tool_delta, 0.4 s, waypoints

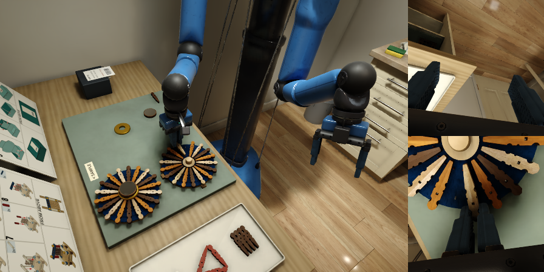R -47 635 586, 0 100 0, -84 0 -54, 11. L 381 492 399, 5 91 -40, 78 -29 -55, 94. Base. Camera 693, 6 72 70, 100 -8 0

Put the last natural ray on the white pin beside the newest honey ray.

R499500505500500500489 L500500500 B500500500
